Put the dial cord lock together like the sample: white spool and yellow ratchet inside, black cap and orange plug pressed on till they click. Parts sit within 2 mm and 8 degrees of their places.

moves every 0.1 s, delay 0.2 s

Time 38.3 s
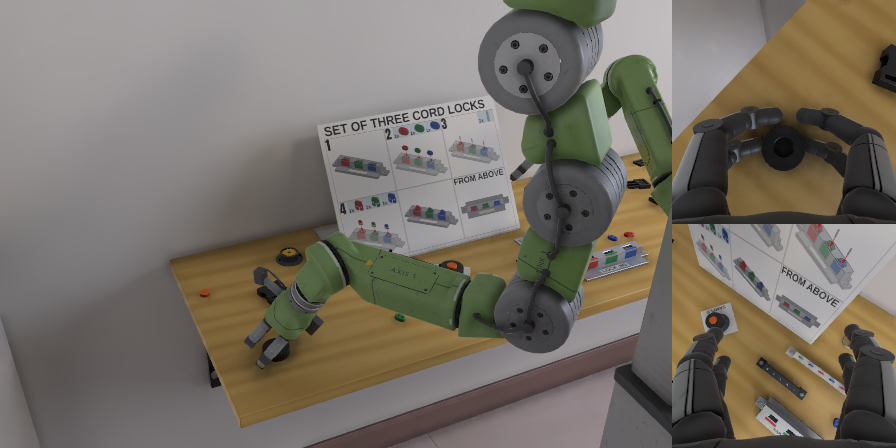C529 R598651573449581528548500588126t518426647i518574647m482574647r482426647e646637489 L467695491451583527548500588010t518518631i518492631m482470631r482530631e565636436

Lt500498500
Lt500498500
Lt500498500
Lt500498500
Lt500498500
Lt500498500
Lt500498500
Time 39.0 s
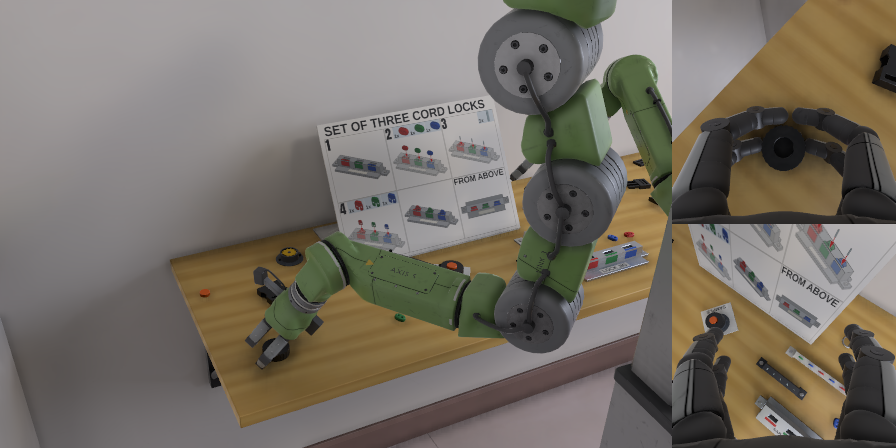C529 R598651573449581528548500588126t518426647i518574647m482574647r482426647e646637489 L467695491451583527548500588002t518513631i518496631m482470631r482530631e565636436

hold
Lt500498500
hold
Lt500498500
hold
Lt500498500
hold
L500498500t500498499
L500495500
L500490499
L501486499
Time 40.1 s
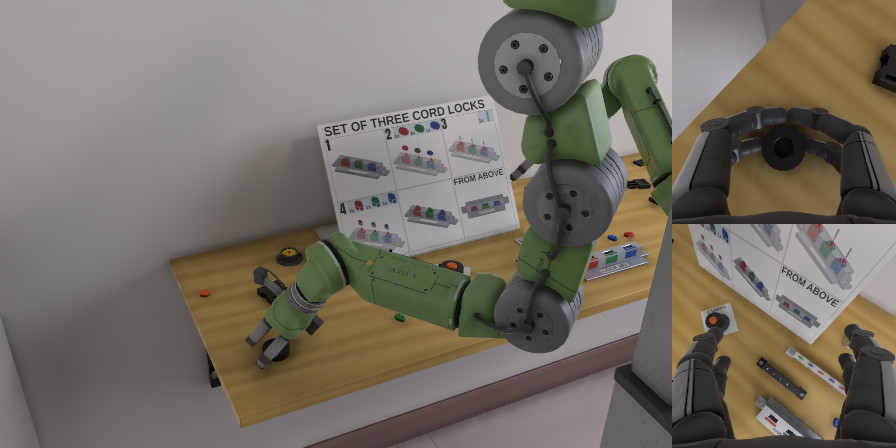C529 R598651573449581528548500588126t518426647i518574647m482574647r482426647e646637489 L467694491451583527548500588000t518509631i518495631m482470631r482530631e565636436

L501483500
L500482500t500502499i500503498m500504499r500496499
L500485499t500499497i500507496m500508497r500492497
Lt500496496i500510494m500512496r500489496
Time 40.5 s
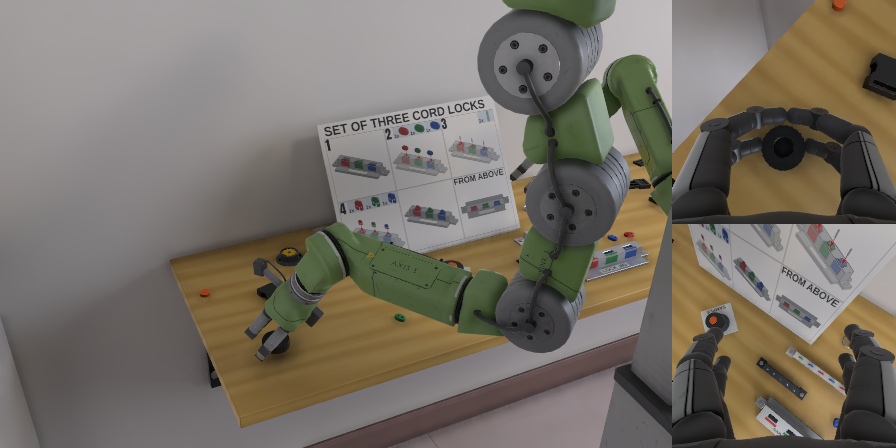C529 R598651573449581528548500588126t518426647i518574647m482574647r482426647e646637489 L468688491451583527548500588000t518509631i518495631m482470631r482530631e565635436

Lm500511496r500489496
Lt500499500i500502499m500504499r500495499
Lt500501500i500501500m500502499r500497499
Li500499500
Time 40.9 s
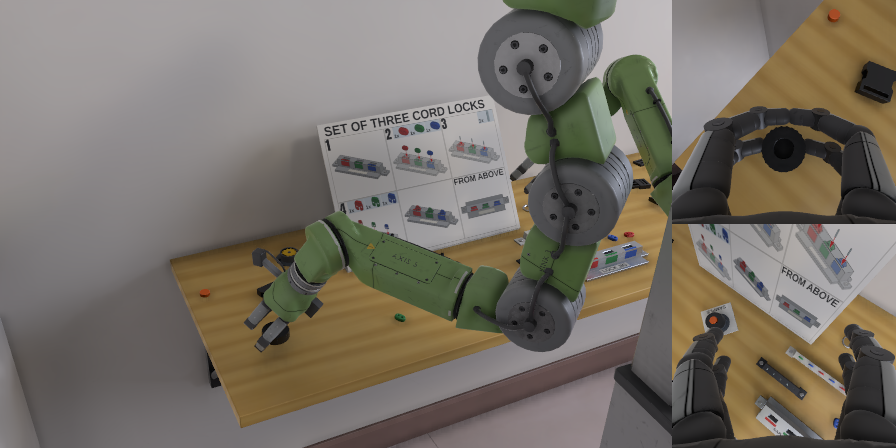C529 R598651573449581528548500588126t518426647i518574647m482574647r482426647e646637489 L467686491451583527548500588000t518511630i518498630m482471630r482528630e565635436

Li500500499m500503499r500497499
Li500501499
Lt500497499i500504498m500506498r500494498
L500497506500501500500t500495498i500508496m500511497r500490497
L501493516500502500500t500494497i500508495m500512496r500489496
L501491527500503500500t500499500i500501499m500504499r500496499
L501490537500505500500t500501500i500499500m500502499r500498499
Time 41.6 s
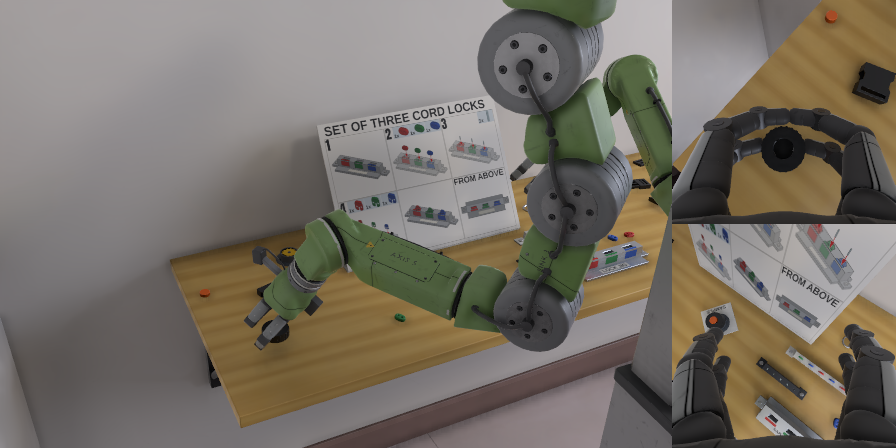C529 R598651573449581528548500588126t518426647i518574647m482574647r482426647e646637489 L468685494451583527549500587000t518510629i518499629m482472630r482528630e564635436

L501490543500507500500
L502491546500508500500m500503499r500497499
L502495547501508500500t500498499i500503499m500505499r500495499
L501497547501508500500t500495498i500507496m500510497r500491497
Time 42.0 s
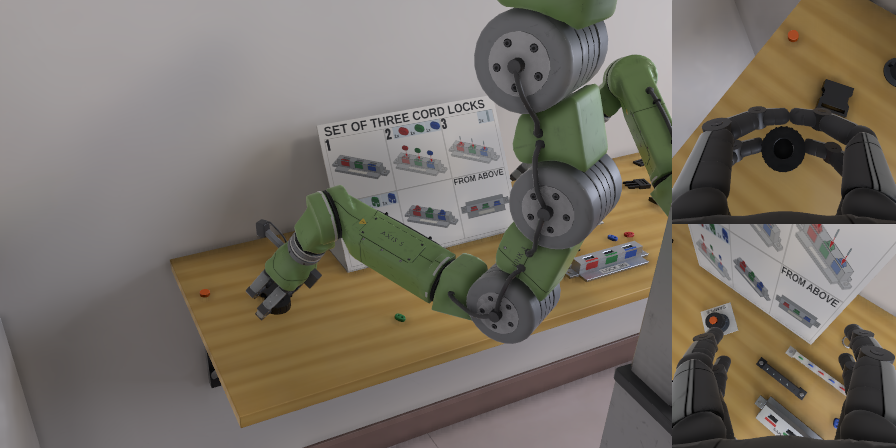C529 R598651573449581528548500588126t518426647i518574647m482574647r482426647e646637489 L468681512454583531557501582000t518512630i518497629m482471630r482529630e555635442

L500499547500509499500t500494497i500508495m500511496r500489496
L500501547500510499500t500499500i500501499m500504499r500496499
L500503547501510500500i500501500m500502500r500497500
L500504547501509500500t500501500i500499500
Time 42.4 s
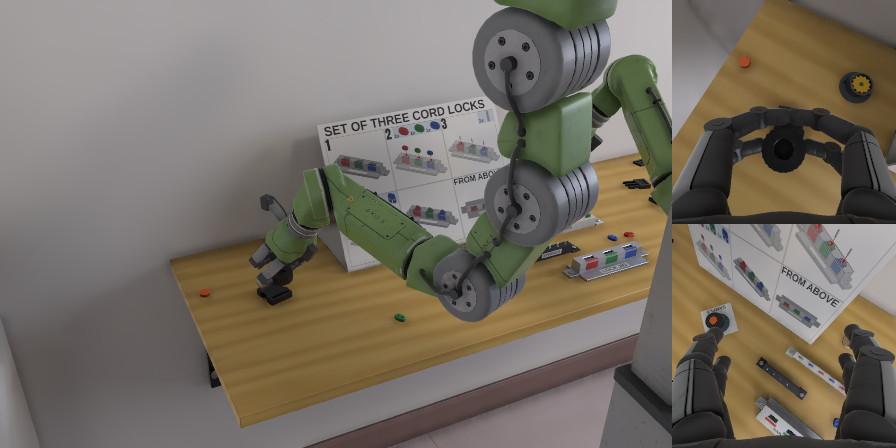C529 R598651573449581528548500588126t518426647i518574647m482574647r482426647e646637489 L468681534459583537567501574000t518510629i518499629m482472630r482528630e545634453

L500505547500509500500m500503499
L502507546500510500500r500497499
L504509542501509500500t500498499i500503498m500505498r500495498
L505511536501508500500t500495498i500507496m500509497r500490497
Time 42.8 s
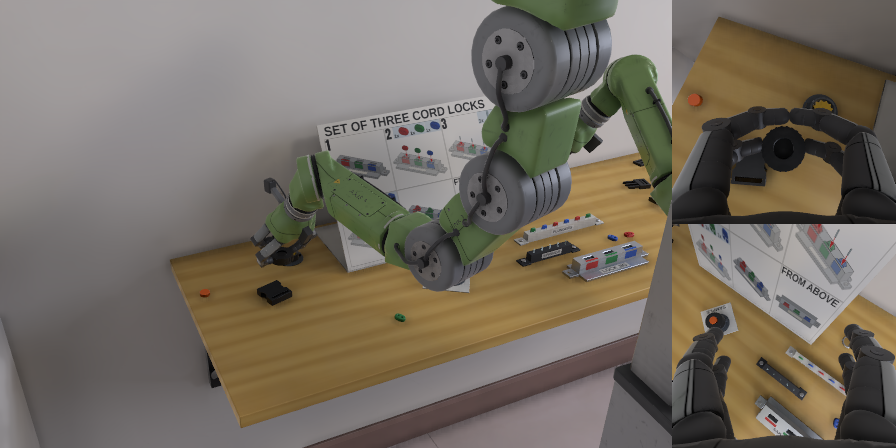C529 R598651573449581528548500588126t518426647i518574647m482574647r482426647e646637489 L468684555464583542577501564000t518512630i518497629m482471631r482529631e537630466

L506510528501506500500t500494497i500508495m500511496r500489496
L506508520501504500500t500497499i500505498m500508498r500493498
L504505511501503500500t500501500i500500501m500503499r500498499
L502502503
